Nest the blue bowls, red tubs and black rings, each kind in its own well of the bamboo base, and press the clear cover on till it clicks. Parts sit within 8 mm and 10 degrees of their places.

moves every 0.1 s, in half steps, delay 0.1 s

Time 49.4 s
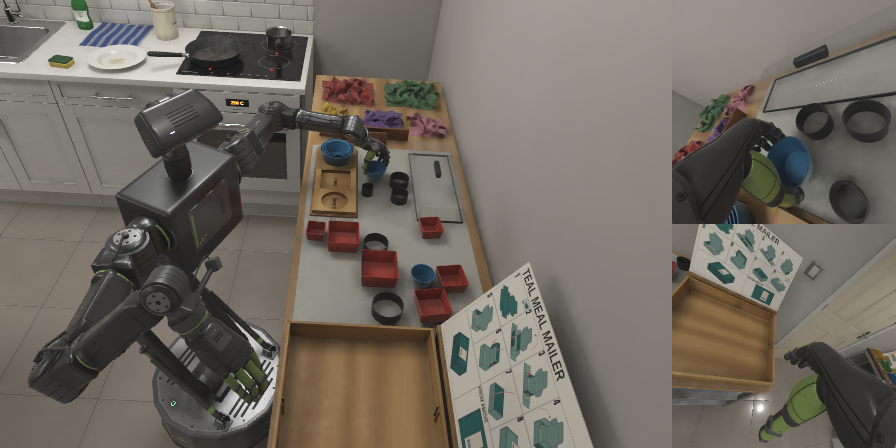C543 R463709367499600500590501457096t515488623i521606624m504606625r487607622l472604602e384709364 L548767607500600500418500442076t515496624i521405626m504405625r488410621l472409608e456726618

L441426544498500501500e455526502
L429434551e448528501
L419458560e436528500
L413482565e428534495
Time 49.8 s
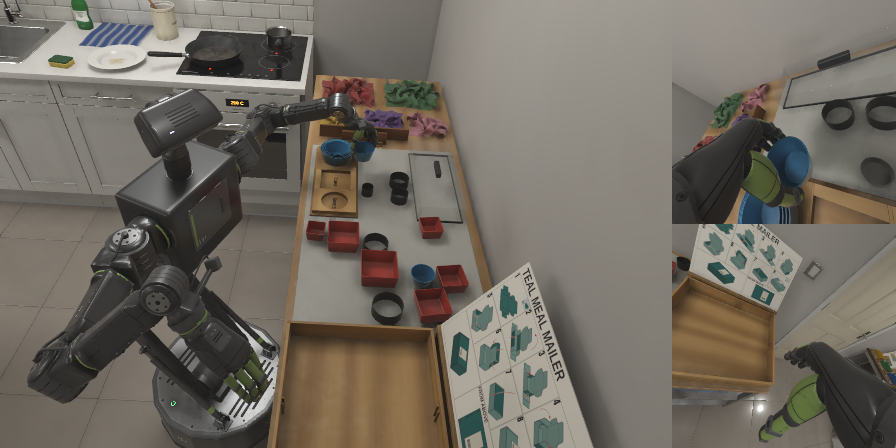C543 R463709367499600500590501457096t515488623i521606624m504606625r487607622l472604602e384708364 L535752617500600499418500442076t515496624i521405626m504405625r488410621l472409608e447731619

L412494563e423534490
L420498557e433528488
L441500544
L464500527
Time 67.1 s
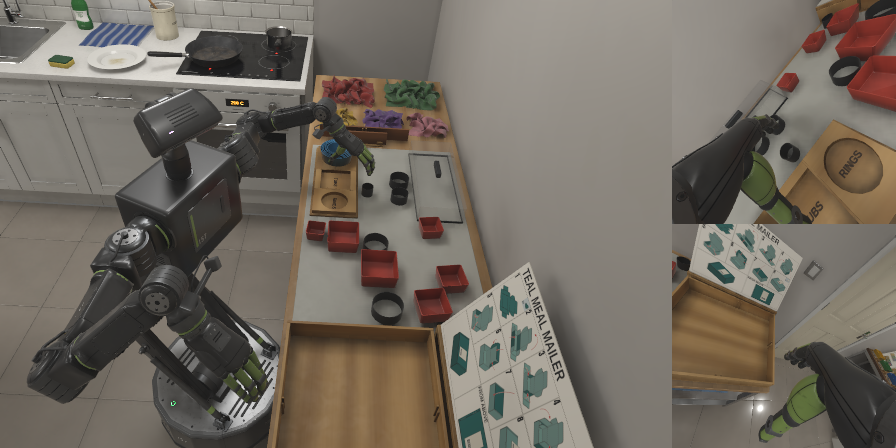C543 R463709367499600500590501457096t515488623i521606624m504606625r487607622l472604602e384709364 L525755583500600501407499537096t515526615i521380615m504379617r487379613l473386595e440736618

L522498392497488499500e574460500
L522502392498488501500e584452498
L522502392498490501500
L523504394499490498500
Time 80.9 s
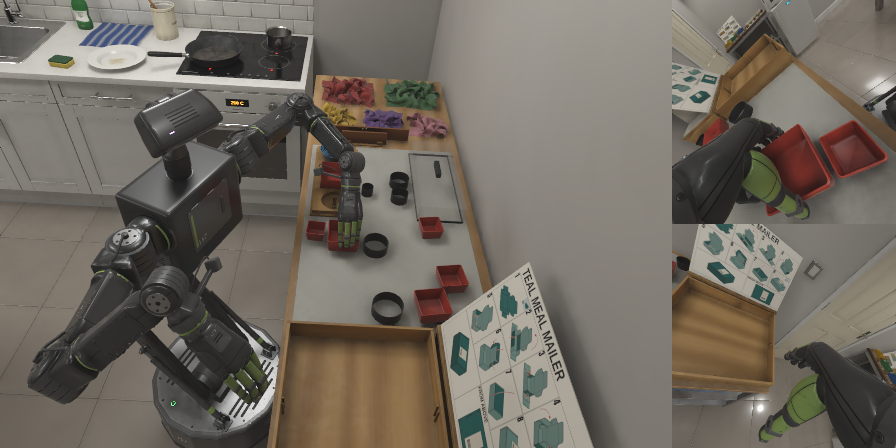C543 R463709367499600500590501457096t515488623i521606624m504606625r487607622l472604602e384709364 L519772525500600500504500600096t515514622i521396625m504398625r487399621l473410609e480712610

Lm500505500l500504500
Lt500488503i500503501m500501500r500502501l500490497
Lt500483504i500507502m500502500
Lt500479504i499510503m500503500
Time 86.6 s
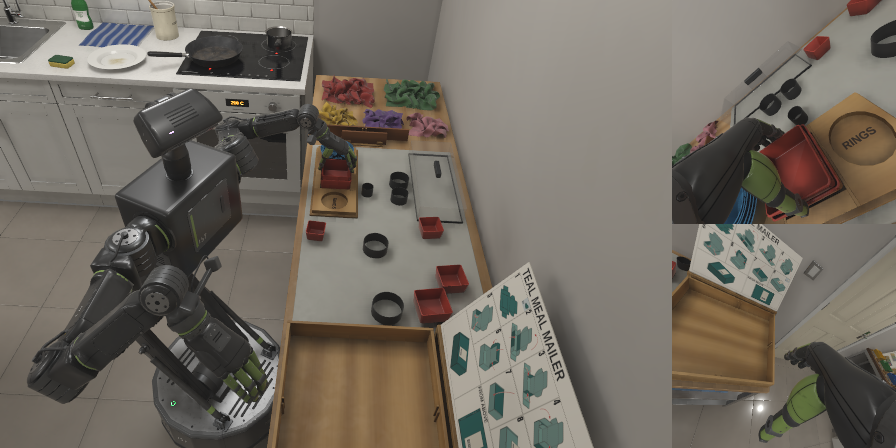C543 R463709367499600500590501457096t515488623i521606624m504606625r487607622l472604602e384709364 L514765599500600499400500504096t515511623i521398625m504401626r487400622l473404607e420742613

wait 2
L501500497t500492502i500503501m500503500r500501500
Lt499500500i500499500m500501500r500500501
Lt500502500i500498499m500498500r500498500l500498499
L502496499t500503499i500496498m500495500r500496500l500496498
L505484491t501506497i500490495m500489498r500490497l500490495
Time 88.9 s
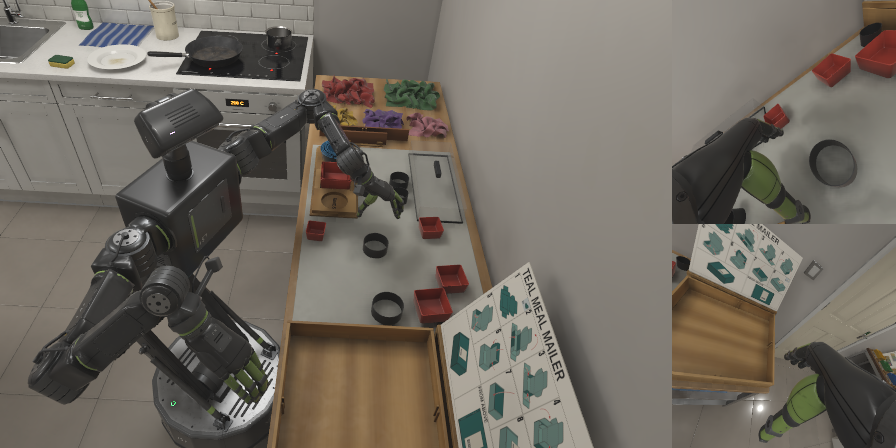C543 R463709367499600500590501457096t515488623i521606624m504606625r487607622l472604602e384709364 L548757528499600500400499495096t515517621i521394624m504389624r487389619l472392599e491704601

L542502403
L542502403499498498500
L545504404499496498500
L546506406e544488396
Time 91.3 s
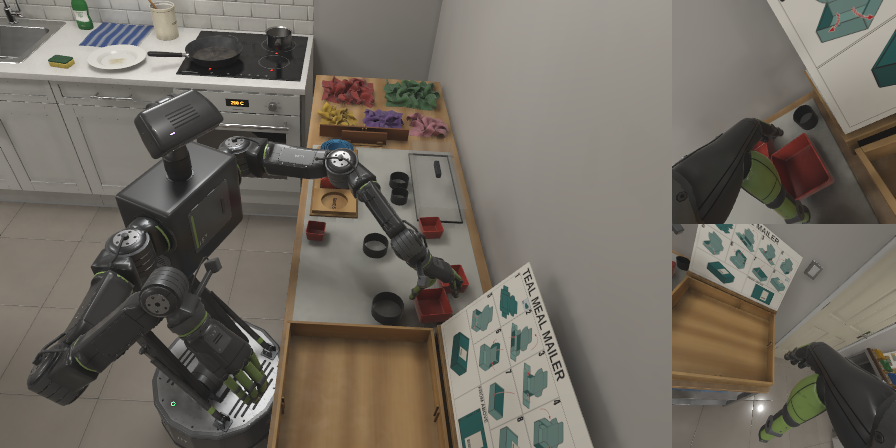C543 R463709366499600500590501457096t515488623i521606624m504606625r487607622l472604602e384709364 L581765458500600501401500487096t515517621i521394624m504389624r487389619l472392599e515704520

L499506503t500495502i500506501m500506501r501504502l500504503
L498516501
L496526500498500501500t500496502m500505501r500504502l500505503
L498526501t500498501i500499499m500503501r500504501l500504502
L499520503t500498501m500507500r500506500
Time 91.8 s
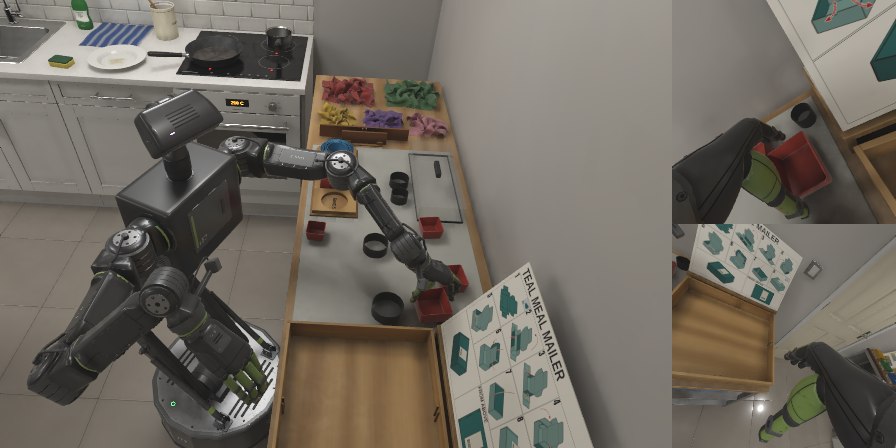C543 R463709366499600500590501457096t515488623i521606624m504606625r487607622l472604602e384709364 L581769458500600500401500487096t515512622i521404627m504395625r488393621l472396602e515706520

L497514503t500497501i501494498m500506500l499500500
L497506503t500496501i501492498m500506500r500505500l500499500
Lt500491501m500506501r500505500
L499498503m500506501r500505500
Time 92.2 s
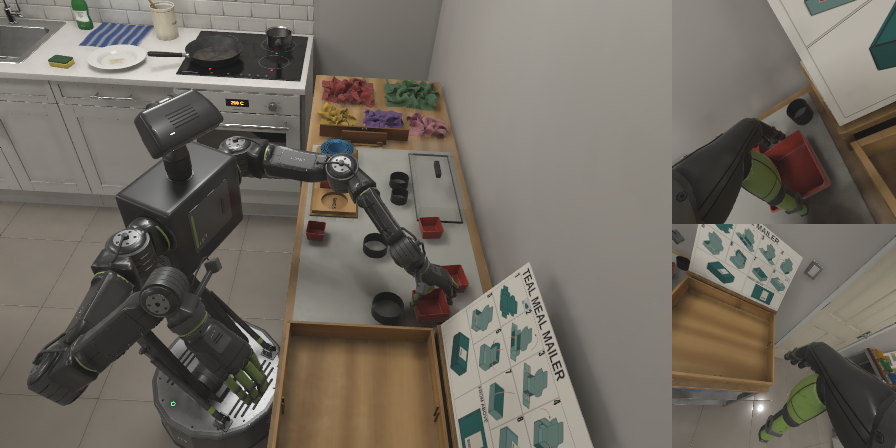C543 R463709366499600500590501457096t515488623i521606624m504606625r487607622l472604602e384709364 L580772458499600500401499487093t515510624i521402627m504402625r488400621l472397603e515708520

Lt500496500m500501500r500505500l500502501
Lt499495502i500502501m500502500r500502500l500507504
Lt499489502i500505501m500503500
Lt499485502i499507502m500505500r500502500
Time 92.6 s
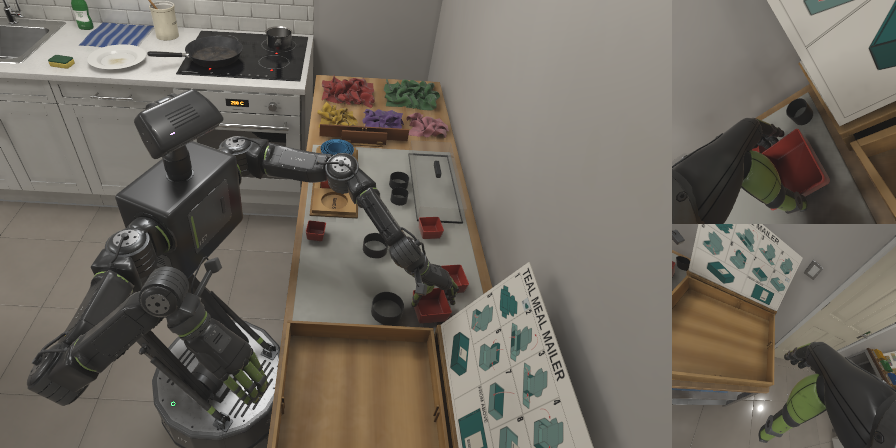C543 R463709366499600500590501457096t515488623i521606624m504606625r487607622l472604602e384709364 L581772458500600500401500487090t516506624i521397625m504404625r488404621l472400604e515708519

hold
L499494503m501507500r500504501
L499478503i500504501
L497460503
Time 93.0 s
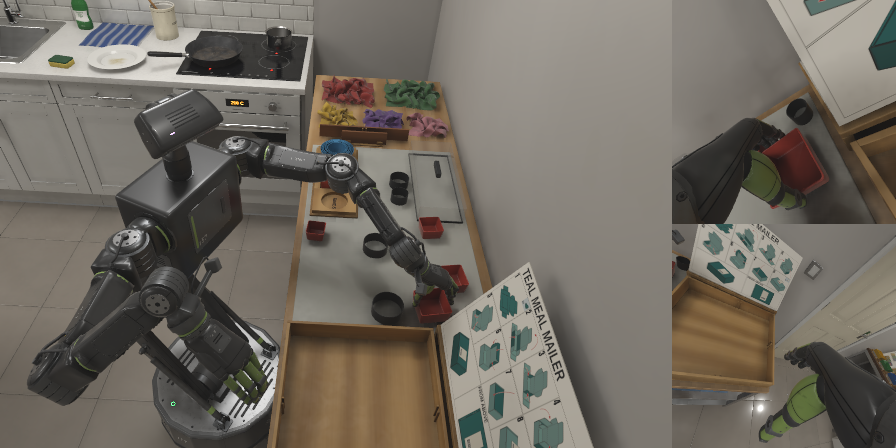C543 R463709366499600500590501457096t515488623i521606624m504606625r487607622l472604602e384709364 L581772458499600500401499487086t516503625i521401626m503403625r487403621l472404607e515708519

L495438509r500503500
L490426517e500458520
L482438543e504454553
L469460568500502500500e507458585
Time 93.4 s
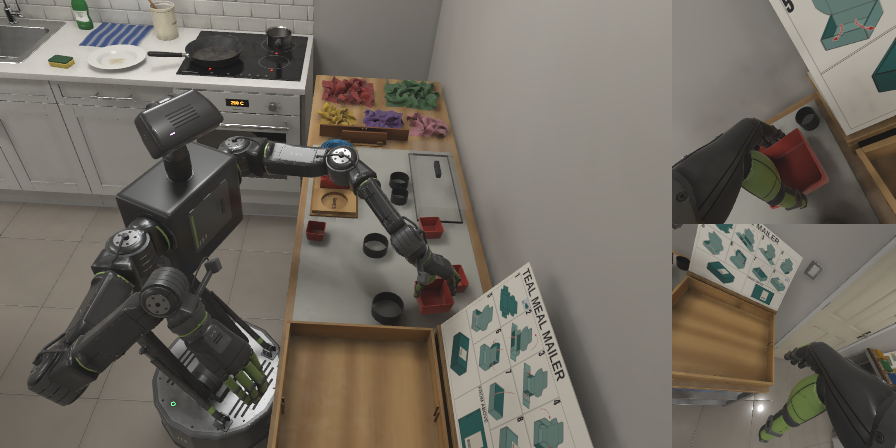C543 R463709366499600500590501457096t515488623i521606624m504606625r487607622l472604602e384709364 L580760459500600500401500487086t516503625i521401626m504403625r487403621l472404607e515702522

L459476590500504500500e505466607
L454480599e498474615
L451484602500502500500e491482613
L451486602500504500500t497488501r501504501e482488613
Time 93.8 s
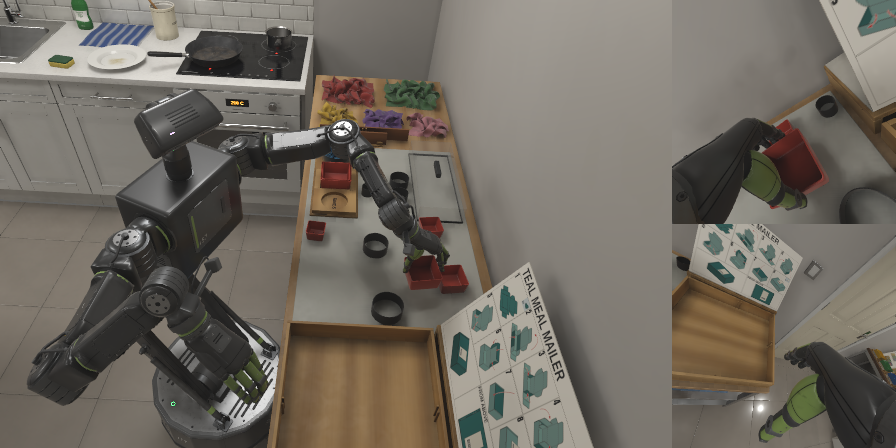C543 R463709366499600500590501457096t515488623i521606624m504606625r487607622l472604602e384708364 L572754476500600500401500489086t516503625i521401626m504403625r487403621l472404607e516694544

L451488602501504502500e476496609
L451488602501504502500e469502608
L449488603e462508606
L450490605501504502500t499488502i500502501r500503500e454514603
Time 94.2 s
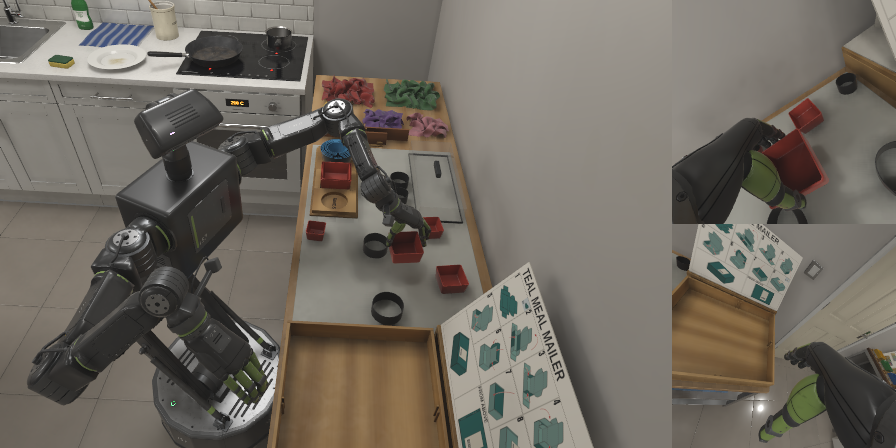C543 R463709366499600500590501457096t515488623i521606624m504606625r487607622l472604602e384709364 L562751497501600500400501491086t514504624i521401626m504403625r488403622l472404607e511692568

L452492604e447522602
L453494602500504500500e440530596
L451496602e432540593
L450496601501504502500t500487501m500506500e425550588
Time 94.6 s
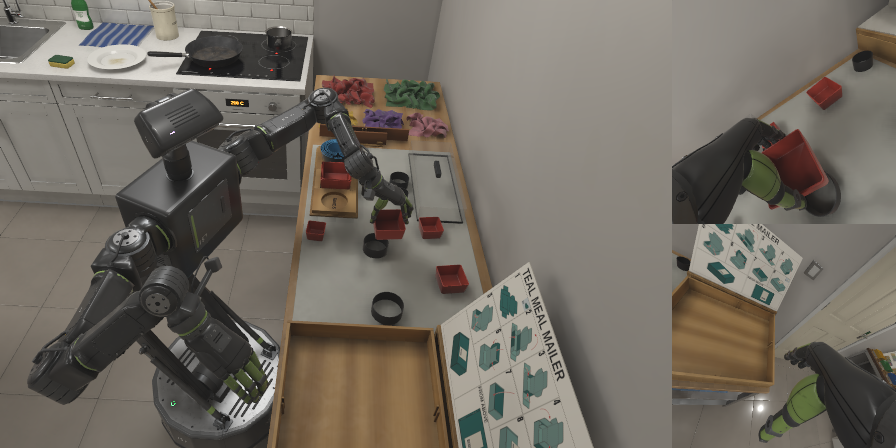C543 R463709367499600500590501457096t515488623i521606624m504606625r487607622l472604602e384709364 L551749520501600499400501494086t514504625i521402627m504404625r488403621l472404607e499697591

L452496600
L453498602500504500500
L450500601
L450500601501502502500
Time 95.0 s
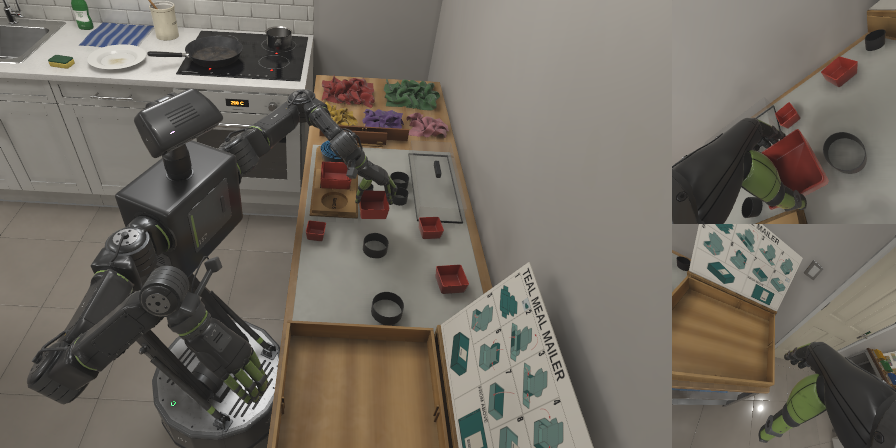C543 R463709367499600500590501457096t515488623i521606624m504606625r487607622l472604602e384708364 L541749541501600499400501497086t514504624i521402627m504404625r488403621l472404607e480710609

L450502601501504502500e397586534
L452504600e400586520
L452506600502504499500e397578510
L452506600t501487502r500503501e402566500
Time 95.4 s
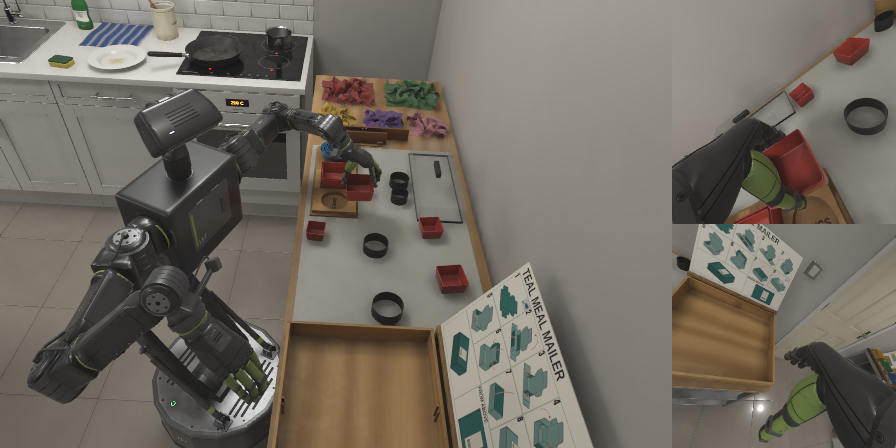C543 R463709367499600500590501457096t515488623i521606624m504606625r487607622l472604602e384709364 L531750563501600499400500499086t515504624i521402627m504404625r488403621l472404607e458728617

L452508600501502502500e407558493
L452508600501504502500e415552485
L455510596e423542484
L460510588502504499500e435532483
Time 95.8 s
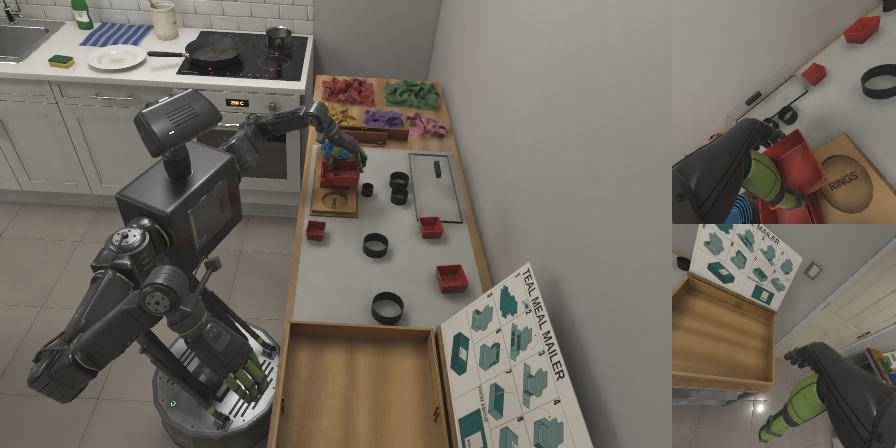C543 R463709367499600500590501457096t515488623i521606624m504606625r487607622l472604602e384709364 L520752585500600499400500502086t516504625i521402627m504404625r488403622l472404607e437741616

L469510564
L480506539
L492502517501500502500
L500500504
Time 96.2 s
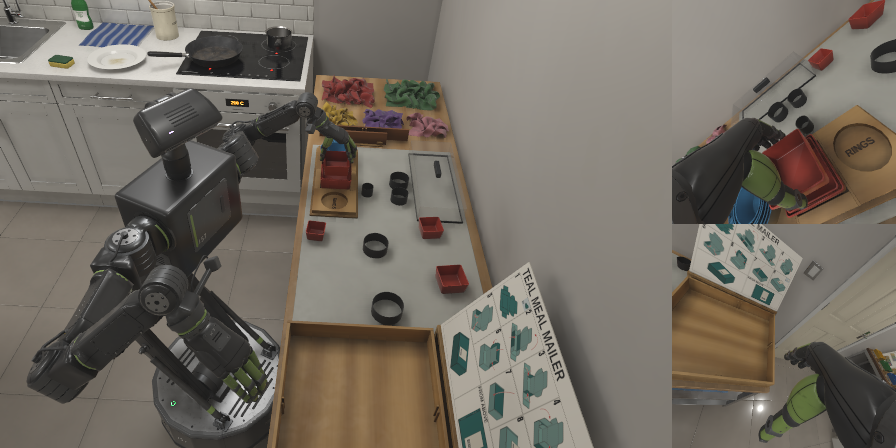C543 R463708367499600500590501457096t515488623i521606624m504606625r487607622l472604602e384709364 L513754599501600499400501503086t516504625i521402627m504404625r488403622l472404607e427746613

L502498499t498487501r500502500
hold
hold
hold
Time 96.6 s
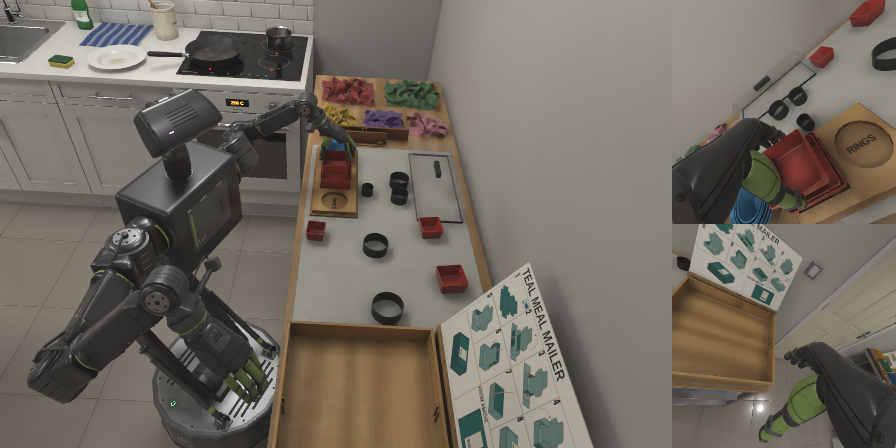C543 R463709367499600500590501457096t515488623i521606624m504606625r487607622l472604602e384709364 L513754600500600499400500503086t515504624i521402627m504404625r487403622l472404607e427746613

L501498497
hold
L501500497
hold
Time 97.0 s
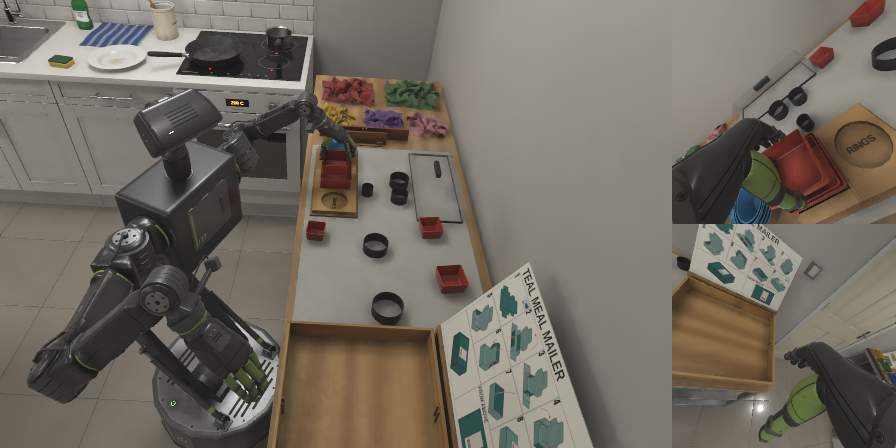C543 R463709367499600500590501457096t515488623i521606624m504606625r487607622l472604602e384709364 L513754599500600499400500503086t515504624i521402627m504404625r487403622l472404607e427746613

hold
hold
L502510499
L504526500503502501500
L504538500e490514491
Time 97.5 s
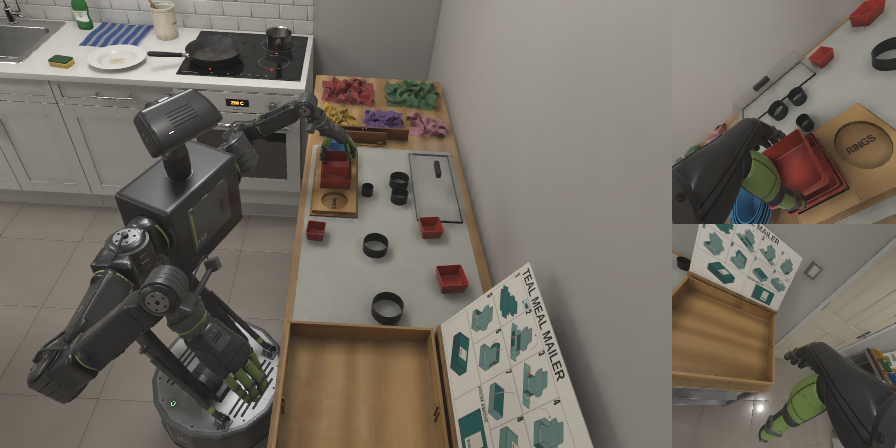C543 R463709367499600500590501457096t515488623i521606624m504606625r487607622l472604602e384709364 L513755599500600499400500503086t515504624i521402627m504404625r487403622l472404607e426746613

L502542499e486518489
L501532497e490510491
L499520498e491506495
L500508500e497504497
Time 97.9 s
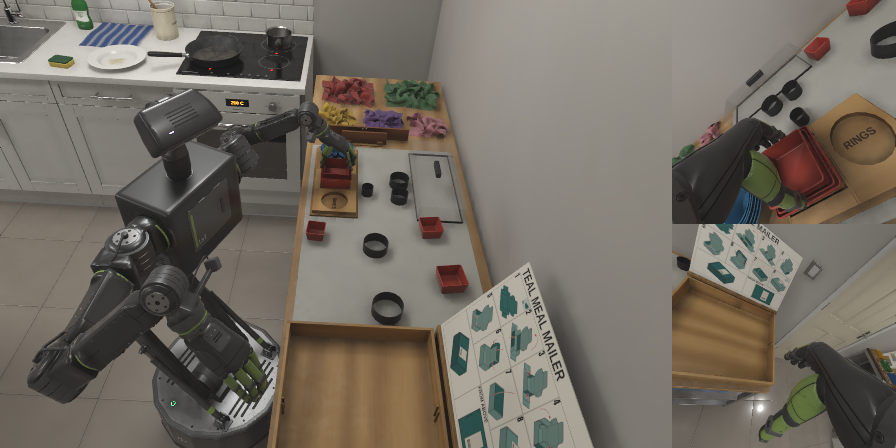C543 R463709367499600500590501457096t515488623i521606624m504606625r487607622l472604602e384709364 L514763599500600500400500504086t515504624i521402627m504404625r487403622l472404607e424749611

L500502500
hold
hold
Lt500491501i500501500m500505500
L500500500t500497501i500501500m500502500r500501500
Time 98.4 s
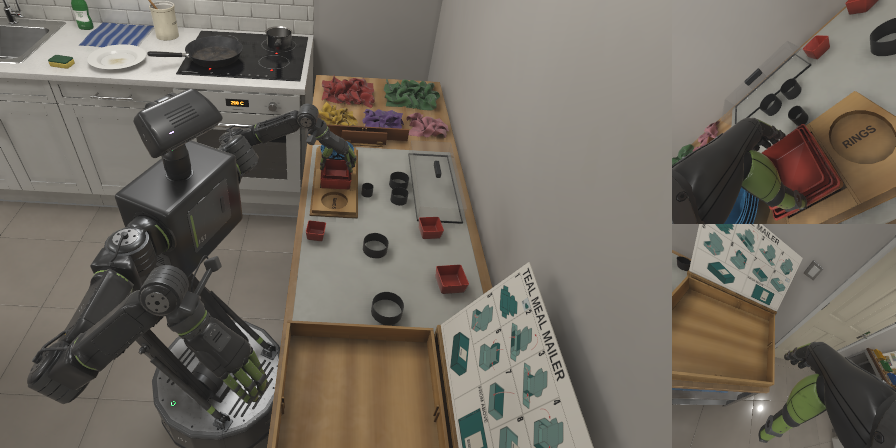C543 R463709367499600500590501457096t515488623i521606624m504606625r487607622l472604602e384709364 L514764599500600501400500504086t515504624i521402627m504404625r487403622l472404607e423749611

Lt500501500i500499500m500499500r500499500l500499500
L502496499t500502500i500496499m500496500r500496500l500497499
L507484490t500503500i500493498m500494500r500494500l500496498
L515474480500498500500t500506499i500491496m500492500r500492500l500494497
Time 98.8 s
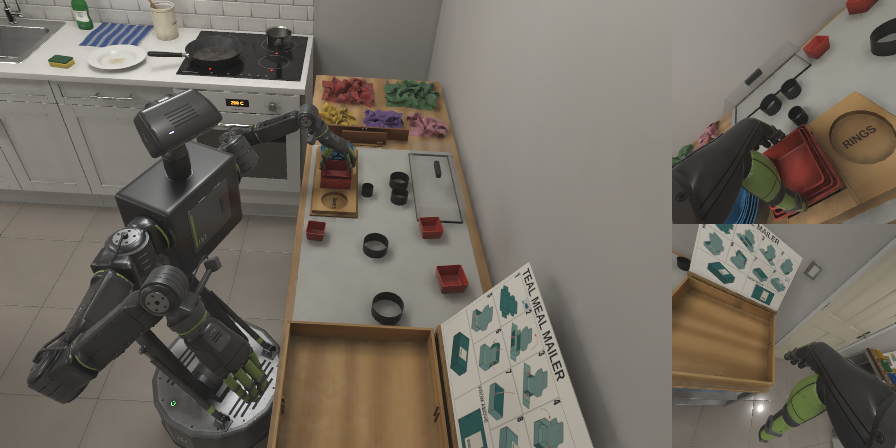C543 R463709367499600500590501457096t515488623i521606624m504606625r487607622l472604602e384709364 L514764599500600500400500504091t515507624i521400626m503401625r487401622l472403606e423749611

L533474455t500504499i500495498l500495497
L549480433500498500500i500499500e569476518
L560484417500496500500l500498499e587468519
L565486415500496500500e593456518
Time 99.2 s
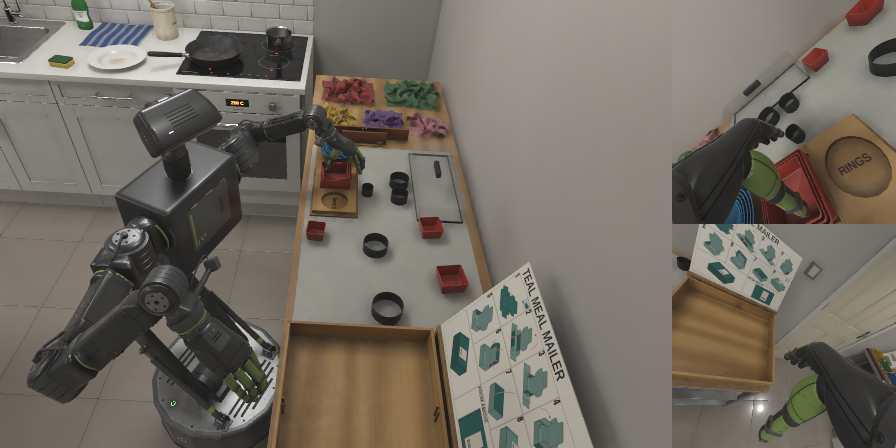C543 R463708367499600500590501457096t515488623i521606624m504606625r487607622l472604602e384709364 L522759588500600501400500503096t515511623i521397625m503395626r487394622l473400604e433745614

L564490413500496500500i500499500e597448512
L564490413e600438504
L564492413499496498500e601428497
L564492413
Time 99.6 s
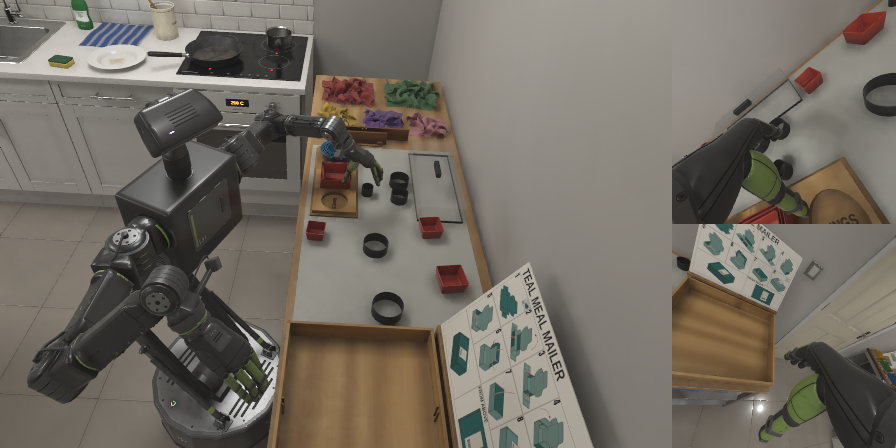C543 R463709367499600500590501457096t515488623i521606624m504606625r487607622l472604602e384708364 L536758570499600501400499500096t515511623i521396625m503394625r487394622l472396603e454734617

L562492414499496498500
L562496412
L563498411498496501500
L562498414e593428437
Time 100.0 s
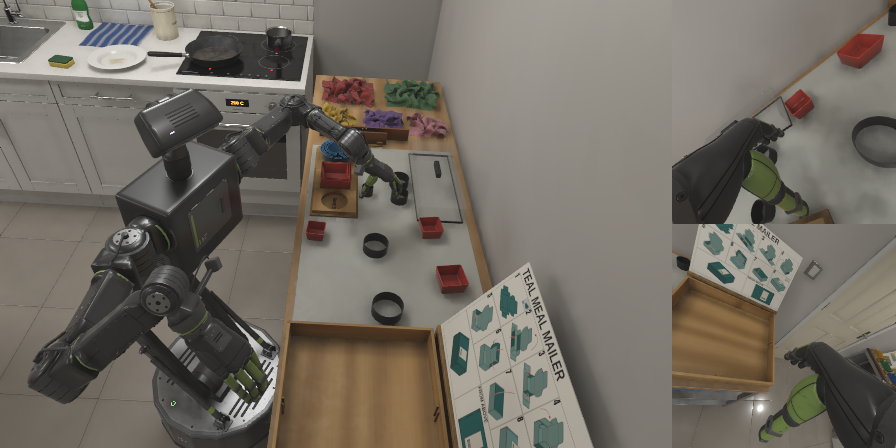C543 R463709367499600500590501457096t515488623i521606624m504606625r487607622l472604602e384709364 L550757551499600501400499497096t515511623i521397625m503394625r487394622l472396603e476715612

L562500414499496498500e585444430
L562502412e581456421
L562502412499496498500e574464415
L561504414e567472409
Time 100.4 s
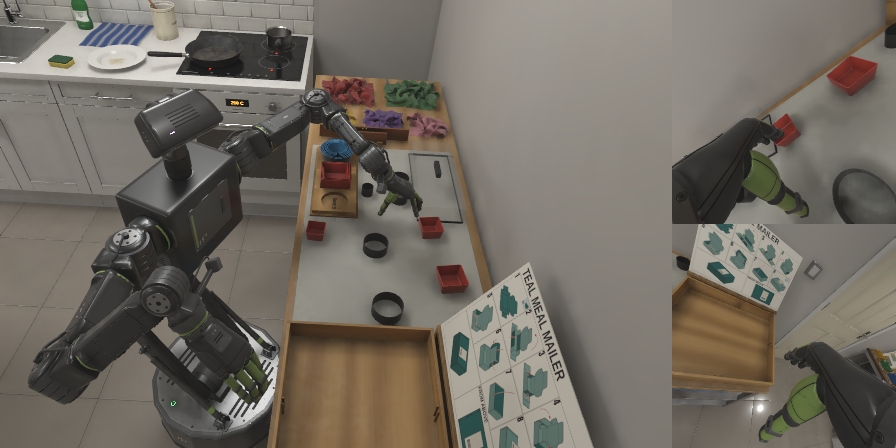C543 R463709367499600500590501457096t515488623i521606624m504606625r487607622l472604602e384709364 L564758532499600501400499494096t515511623i521397625m503394625r487394622l472396603e495701596

L561506414499498498500e559478406
L561506416499496498500
L561506416499496498500
L561510416499496498500
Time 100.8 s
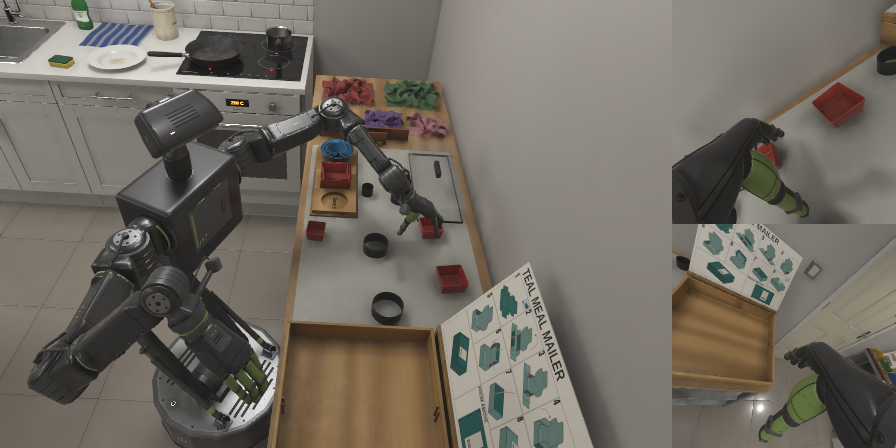C543 R463709366499600500590501457096t515488623i521606624m504606625r487607622l472604602e384709364 L578760513499600501400499491096t515511623i521397625m503394625r487394622l472396603e508696576

L561512416
L561512416499496498500e527518383
L559512421e520522377
L554512430501498497500
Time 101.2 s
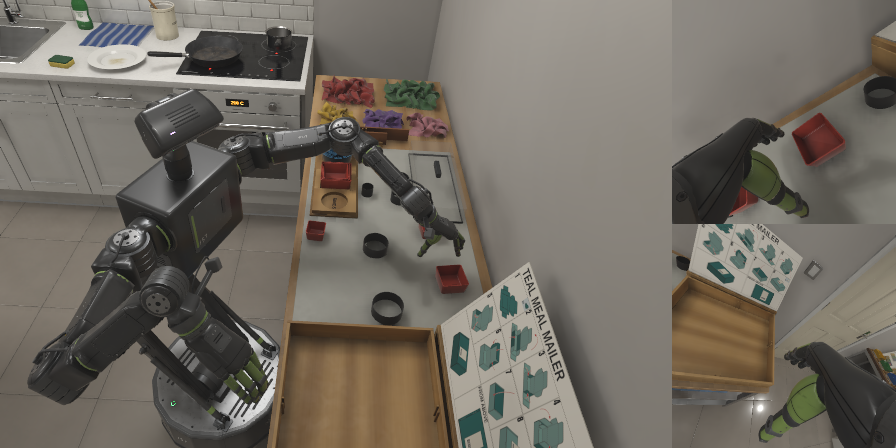C543 R463709366499600500590501457096t515488623i521606624m504606625r487607622l472604602e384709364 L591763494499600500401499489096t515511623i521397625m503394625r487394622l472396603e516699552

L539510450501498497500
L524506470
L511500491
hold
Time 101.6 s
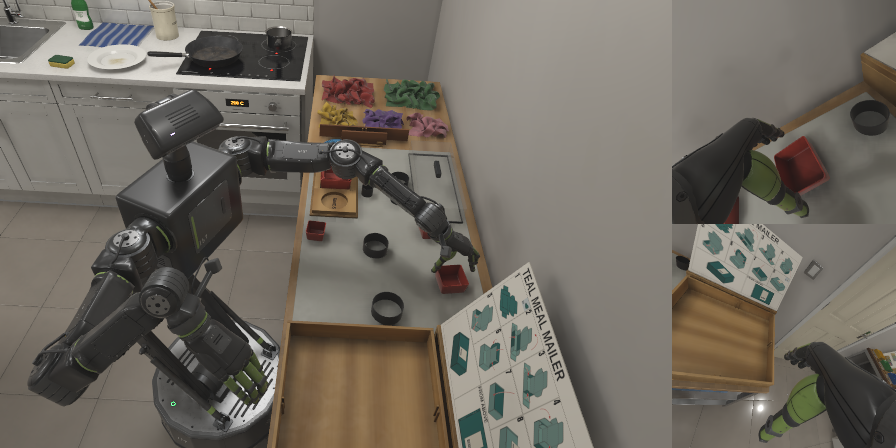C543 R463709366499600500590501457096t515488623i521606624m504606625r487607622l472604602e384709364 L599766483500600501401500488096t515511623i521397625m503394625r487394622l472396603e517705532

hold
hold
hold
hold
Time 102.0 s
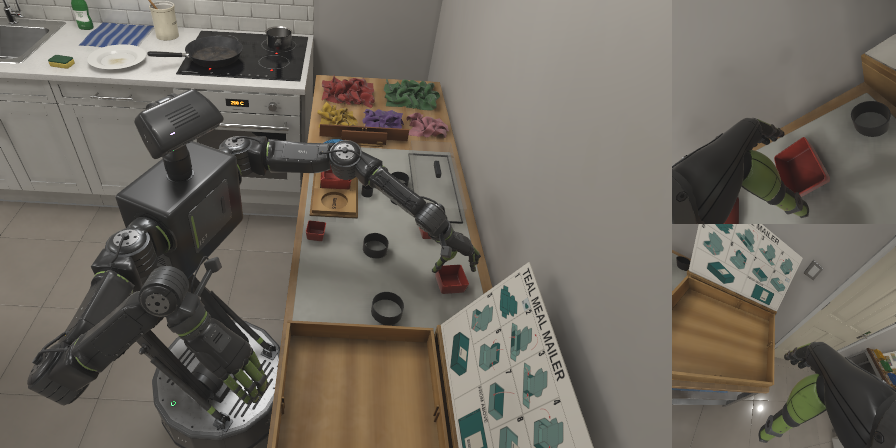C543 R463709366499600500590501457096t515488623i521606624m504606625r487607622l472604602e384709364 L599766484500600501401500488096t515511623i521397625m503394625r487394622l472396603e517706532

L498498505
hold
hold
hold
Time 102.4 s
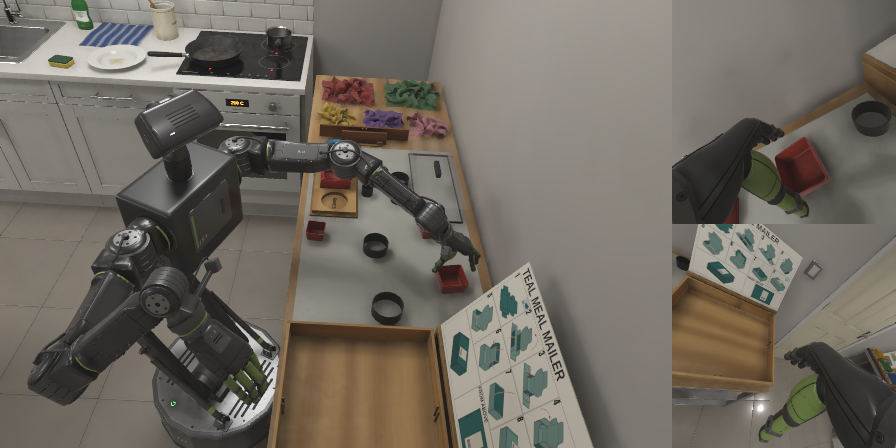C543 R463709366499600500590501457096t515488623i521606624m504606625r487607622l472604602e384709364 L599766484500600501401500488096t515511623i521397625m503394625r487394622l472396603e517706532

hold
L498508501498500501500t500491501i500504500m501504500r500505500l500503502
L497520499i500504500
L497528499t500492501m500505500l500503502
L498528501t500495500i500498499m500505500r500505500l500503502
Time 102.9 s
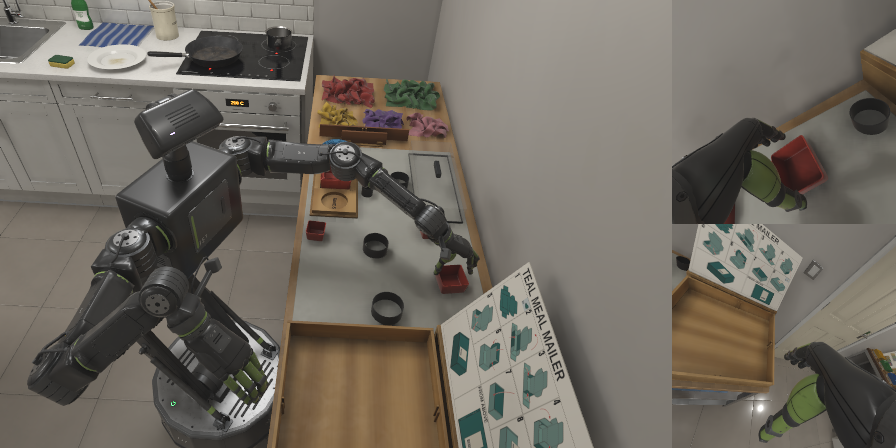C543 R463709366499600500590501457096t515488623i521606624m504606625r487607622l472604602e384709364 L599769483500600500401500488087t515503624i521404627m504398625r487398622l472399604e517707532

L497524503t500495500m500505500l500504502
L497514503t500495500i500493498m500505500r500505500l500504502
Lt500495500i500491498m500505500r500505500
Lt501500500m500505500r500505500l501503501
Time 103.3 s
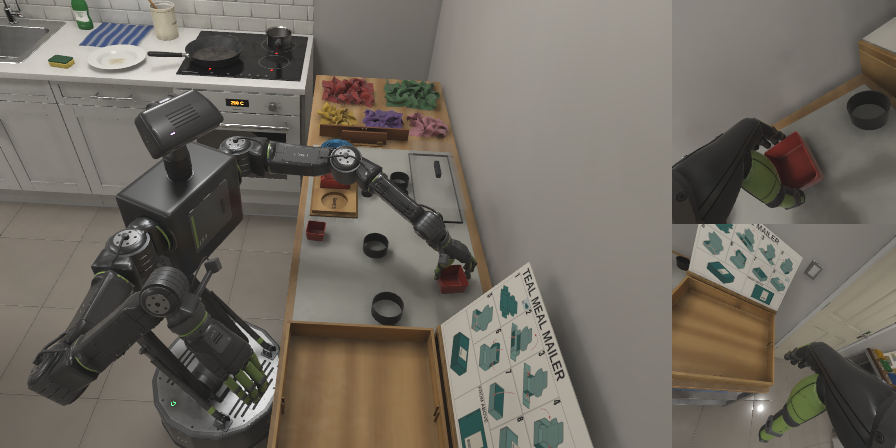C543 R463709366499600500590501457096t515488623i521606624m504606625r487607622l472604602e384709364 L599773483500600500401500488080t515499624i521403627m504404625r487404622l472403606e517710531

L499500503t500501500m500505500r500505500l501504502
Lt500495500i500501500m500500499r500501500l501500500
Lt499488500i500504501m500499500r500498500l500499500
Lt500482500i500506502m500501500
